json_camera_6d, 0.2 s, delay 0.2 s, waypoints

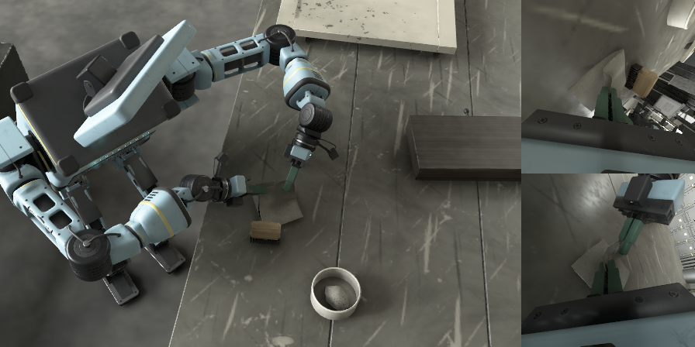R 3 49 1572, 80 6 60, 59 -28 -76, 3. L 76 38 1588, -36 92 16, -17 10 -98, 3. Camera 1347, 1 -59 -80
{"right": {"position": [0.003, 0.049, 1.572], "rotation": [-0.123, -0.959, 0.255, 0.592, -0.277, -0.757], "gripper": 0.003}, "left": {"position": [0.076, 0.038, 1.588], "rotation": [0.916, 0.381, -0.125, -0.174, 0.098, -0.980], "gripper": 0.003}}

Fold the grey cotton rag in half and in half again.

{"right": {"position": [-0.003, 0.049, 1.595], "rotation": [-0.160, -0.896, 0.415, 0.650, -0.411, -0.639], "gripper": 0.001}, "left": {"position": [0.076, 0.038, 1.607], "rotation": [0.903, 0.338, -0.265, -0.290, 0.026, -0.957], "gripper": 0.002}}
